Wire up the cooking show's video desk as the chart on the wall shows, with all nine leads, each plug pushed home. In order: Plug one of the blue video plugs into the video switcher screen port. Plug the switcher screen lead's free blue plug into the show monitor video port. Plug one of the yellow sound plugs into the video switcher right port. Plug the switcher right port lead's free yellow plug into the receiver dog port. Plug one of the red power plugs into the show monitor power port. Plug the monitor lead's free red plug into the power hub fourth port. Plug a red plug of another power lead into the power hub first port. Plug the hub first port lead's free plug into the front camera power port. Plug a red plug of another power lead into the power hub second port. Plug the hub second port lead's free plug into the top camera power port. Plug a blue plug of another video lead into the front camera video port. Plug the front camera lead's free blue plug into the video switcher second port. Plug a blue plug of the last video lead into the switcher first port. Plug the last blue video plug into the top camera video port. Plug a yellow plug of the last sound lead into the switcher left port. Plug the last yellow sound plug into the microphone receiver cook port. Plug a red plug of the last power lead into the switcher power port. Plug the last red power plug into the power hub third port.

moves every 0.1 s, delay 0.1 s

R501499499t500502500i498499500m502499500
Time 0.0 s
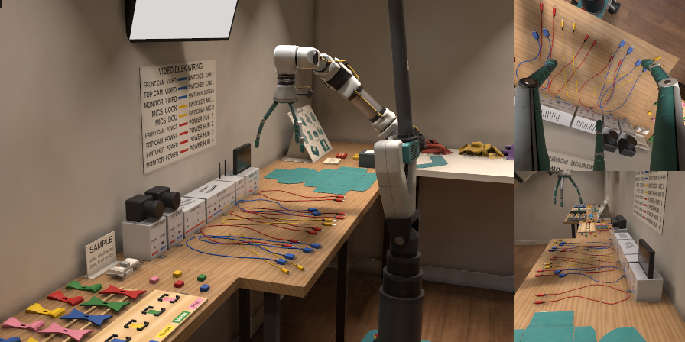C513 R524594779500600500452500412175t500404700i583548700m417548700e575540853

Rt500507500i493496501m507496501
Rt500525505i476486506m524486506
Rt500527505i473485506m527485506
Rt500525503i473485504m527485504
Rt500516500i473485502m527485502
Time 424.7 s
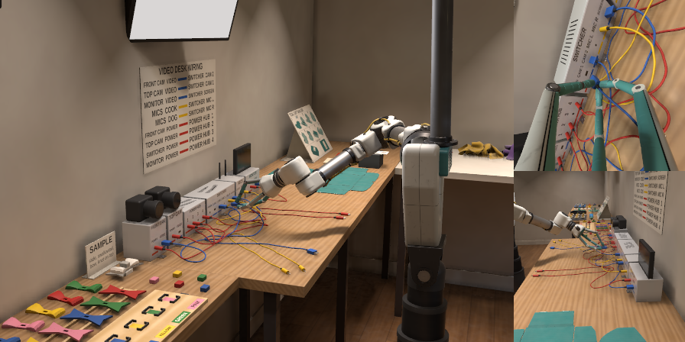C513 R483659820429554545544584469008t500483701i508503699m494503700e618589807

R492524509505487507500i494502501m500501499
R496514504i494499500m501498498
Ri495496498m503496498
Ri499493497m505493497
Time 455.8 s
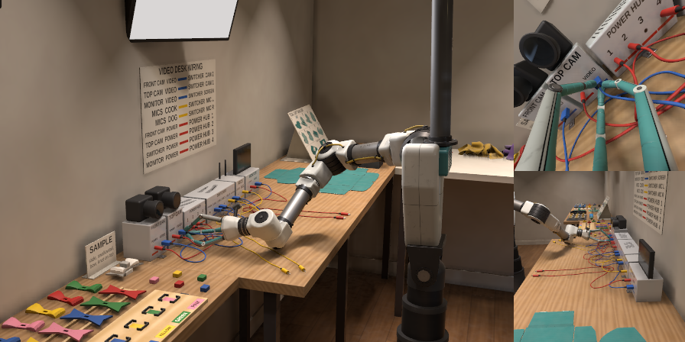C513 R443666759412524541532594515008t500488700i510507700m497506700e565606782

Rt500507497
Rt500508497
Rt500506499i493496498
R498499497t500503501
R497499497
R495500498t500495502
R494499499t500492502i494496498
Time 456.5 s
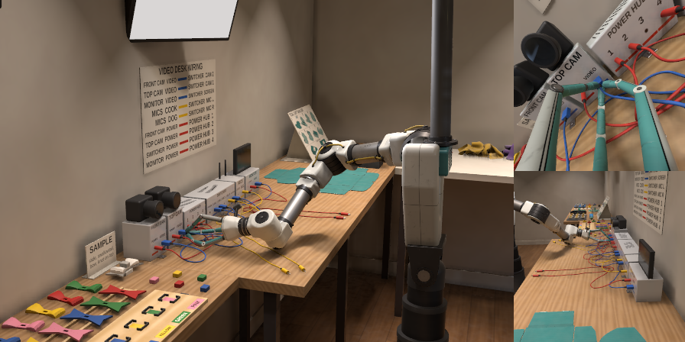C513 R443665759412523541531594515006t500492699i510508701m497507700e565606782

R493499500t500490503i495497498
R491498500t500489504i496498499m506494497
R490497501t500488504
Rt500487505i497498499m505493497
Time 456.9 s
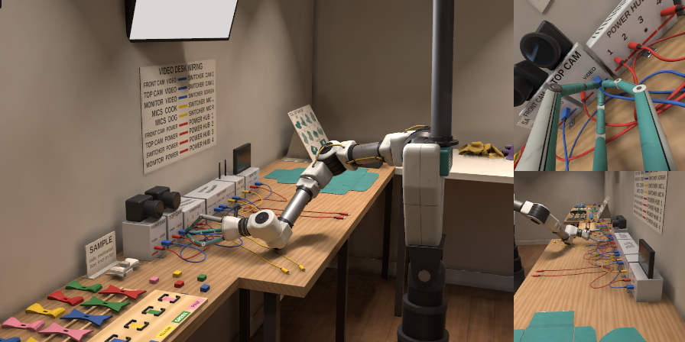C513 R443666759412523541531594515006t500490699i510507701m497506700e565606782

hold
hold
R494497500
R496497499
R498497498
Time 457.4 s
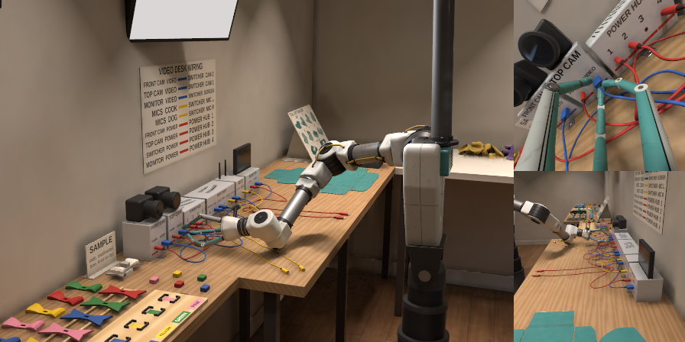C513 R443666759412524541532594515015t500477704i511506699m498505699e565606782

R499497497
hold
Rt500512496
Rm504494498
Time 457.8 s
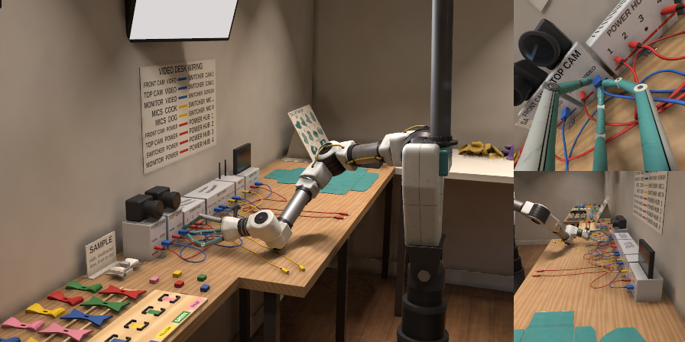C513 R443666759412524541532594515015t500477704i512506700m499505699e565606782

Rm505493497
Rt500506497i495498499
Rt500489499i505503500m488507500
Rt500486499i509505500m488507499
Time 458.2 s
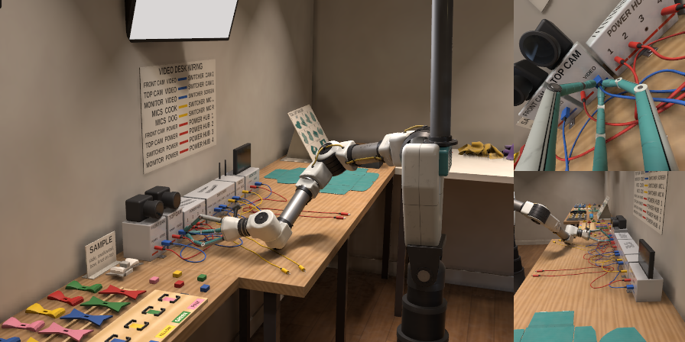C513 R443666759412523541532594515009t500486700i512507700m499505699e565606782

Rt500483500i512506500m488507498
Rt500481500i512505501m492505500
Rt500484500i502501500m496501501
Rt500492500i495498500m497499502
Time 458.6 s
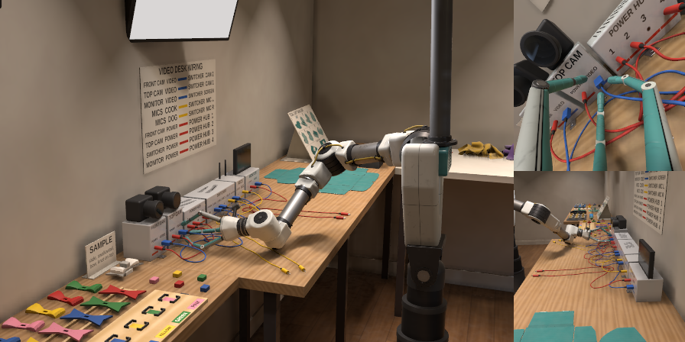C513 R442666759412523541531594515044t500462700i524513700m486512698e565606782

Rt500500501i493497499
Rt500502500
Rt500502500
Rm499500500
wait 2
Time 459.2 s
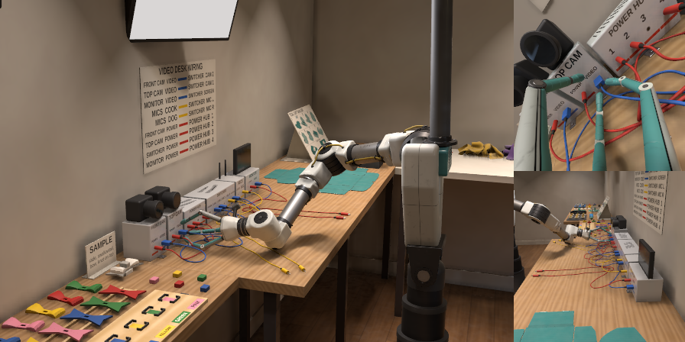C513 R442666758412523541531594515040t500460700i518510699m484509699e565606782

hold
hold
R501498498
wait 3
R506490496498502497500
R512480493495506492500
R519467488489516485500e493478500
R524461482484526477500e480475488
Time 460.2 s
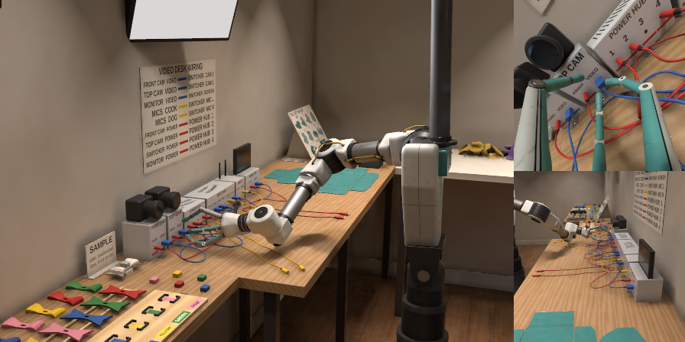C513 R445663758414529543536593510040t500460700i518510699m483510699e566604783

R527462475478536473500e465475472
R529468471475543473500
R531476468473549477500
R532482467473553482500e456478448
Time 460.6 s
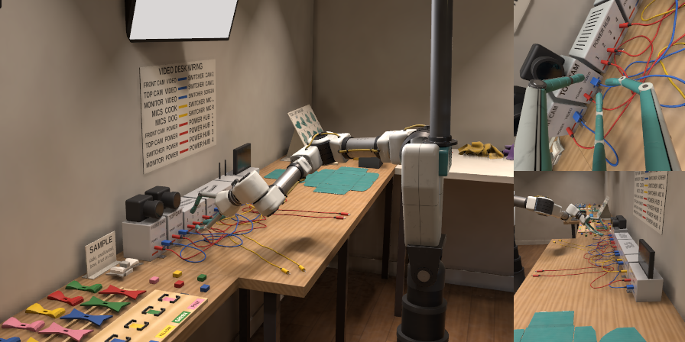C513 R454653753447560560555578471041t500460700i518510699m483510699e557596777

R532487467474556488500e463463452
R532489468475557493500e471448460
R533491468477559498500e480444468
R535494469479560501500e491442478
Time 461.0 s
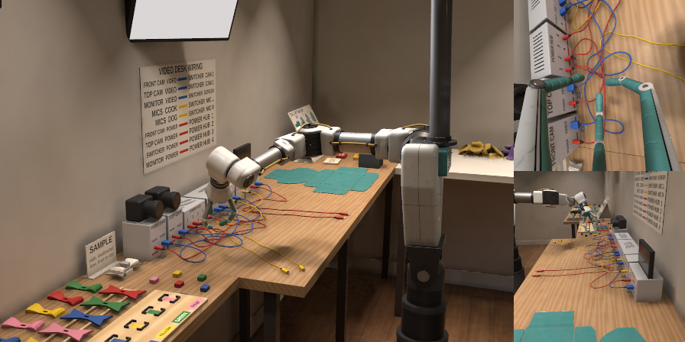C513 R467651743493582557530556423041t500460700i518510699m483510699e544587761

R536497470481561504500e499456491
R537498470483562507500e505477506
R538501470486562509500e513494521
R538503470488562510500e519500531
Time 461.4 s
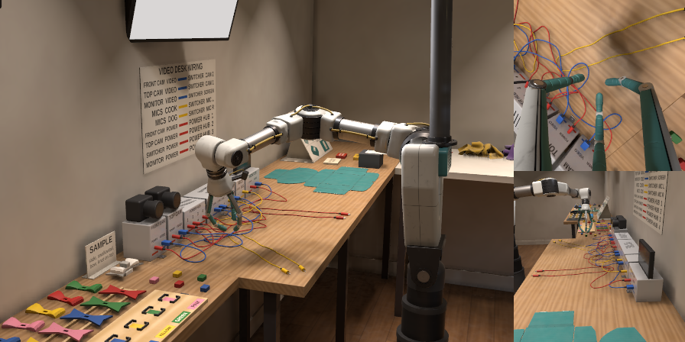C513 R480651732519592533469537413041t500460700i518510699m483510699e543571757

R538504470491562511500e524500536
R540505469493563511500e527500538
R540505469496563511500e529506539
R540506469497564511500
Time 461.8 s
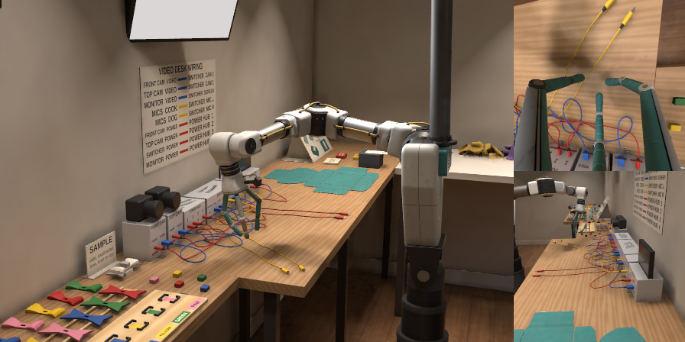C513 R493653721521597509416522451041t500460700i518510699m483510699e550570768

R540508469499564510500
R539509469501564510500
R539511468503564508500
R538513468504564507500e511496510
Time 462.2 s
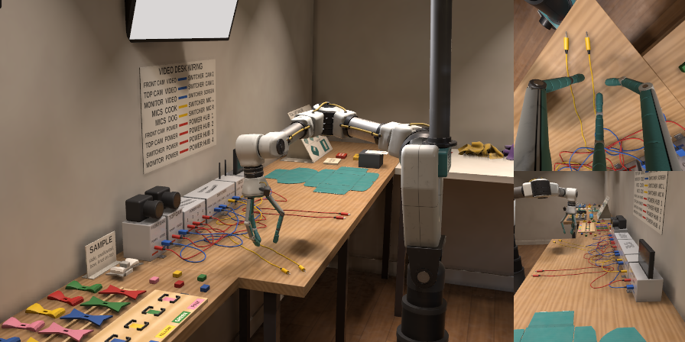C513 R505657711510599497402510518041t500460700i518510699m483510699e559572779

R535516470504561505500
R532519473504556504500
R525522479503544503500
R517523486502531501500
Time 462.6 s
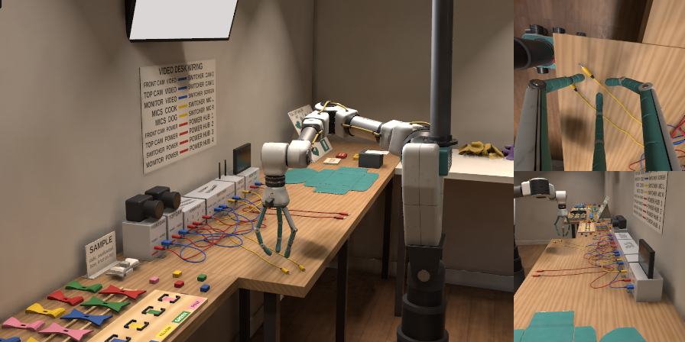C513 R515662702502600498434502575041t500460700i518510699m483510699e560571780

R510517492501518501500
R505510495
R502503498500503500500
hold
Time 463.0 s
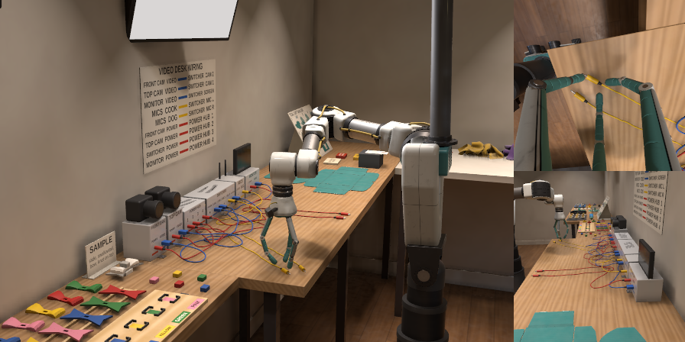C513 R518668699500600499451501587041t500460700i518510699m483510699e559574779

hold
hold
hold
R499503499500499500500
R499507500
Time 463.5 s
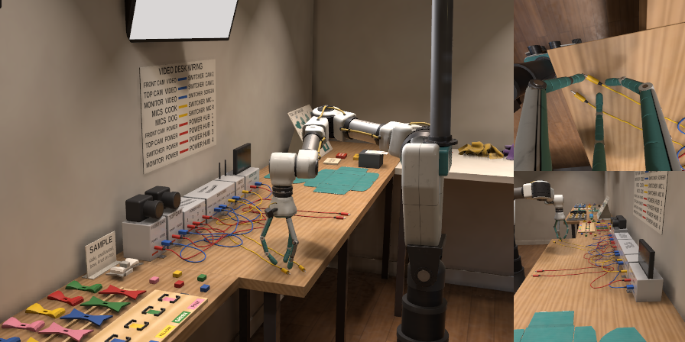C513 R519668699501600499451501587041t500460700i518510699m483510699e559574779

R499509500
R499509500500499501500
R500506498
R501505497
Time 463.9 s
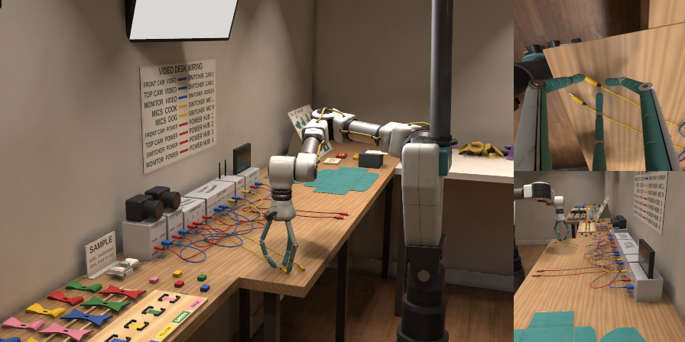C513 R518671700500600499450501587041t500460700i518510699m483510699e559576779

R501503497
R501503497
hold
Rt500501499
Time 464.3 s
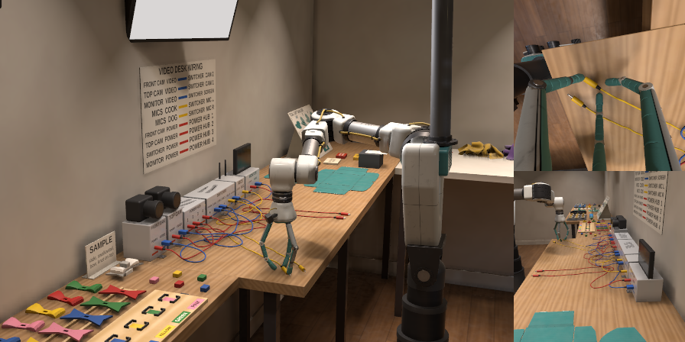C513 R518672699500600499450501587041t500459700i518510699m483510699e558577779

R501500499
Rt500502499
Rt500502500
Rt500501501
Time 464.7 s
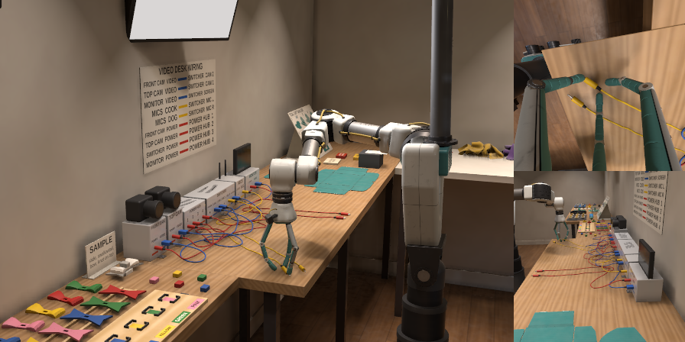C513 R518672699500600499450501587040t500460699i518510699m483510699e558578779

Rt500500502
hold
Rt500499501
Ri496498501m504498501
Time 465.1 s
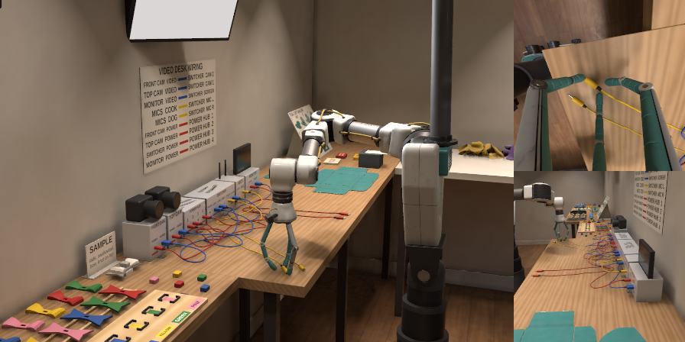C513 R518672699500600499450501587040t500460700i518510699m483510699e558578779

Rt500499499
Rt500500498i496498501m504497501
Rt500499498i494497500m505497500
Ri494496499m506496499
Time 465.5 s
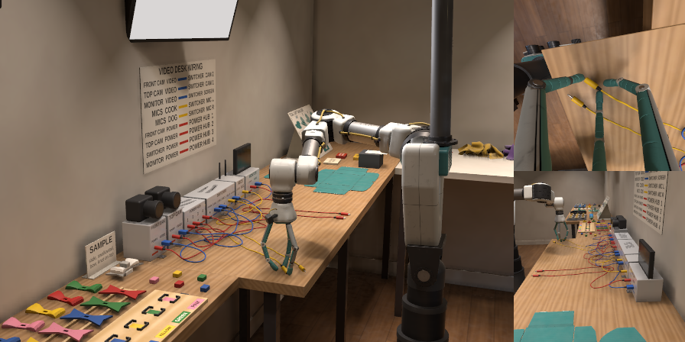C513 R518672699500600499450501587034t500459699i513508701m487507700e559578779

Rt500501500i493496499m506497499
Rt500501501
Rm502499500
hold
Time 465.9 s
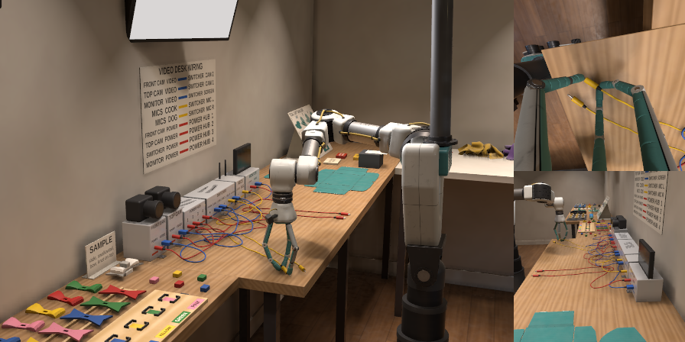C513 R518672699500600499450501587024t500459699i506503700m494504699e558578779

Rt500501501
hold
Rt500502501
Rt500502500
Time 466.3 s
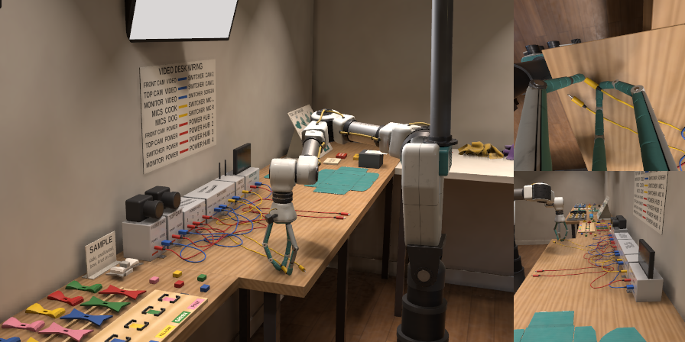C513 R518672699500600499450501587023t500460700i506503700m494504700e558578779

Rt500502499
R500500499499500499500t500501498
R500500501491498494500
R498499503481497488500t500499499
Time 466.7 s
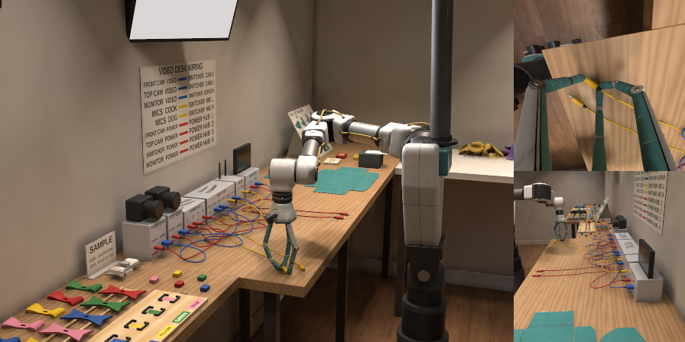C513 R518672699501600498450502587023t500461699i506503700m494504700e559578779

R497499505471495482500t500499501
R496499505465495479500
R497500503463496478500
R498501501466498479500
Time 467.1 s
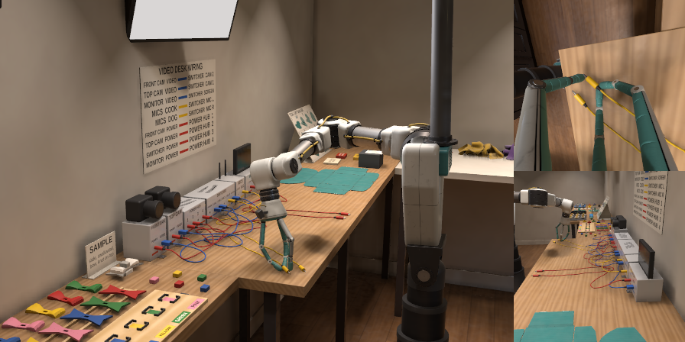C513 R519672699521593469450538578023t500460699i506503700m494504700e565584785

R499500499476499485500
hold
hold
R501499498
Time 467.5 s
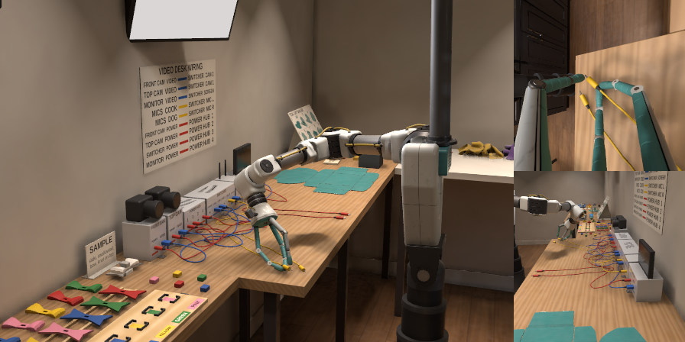C513 R519671698535577447457564564023t500460699i506503700m494504700e567594786

hold
R500500499500500500500
hold
R501499499
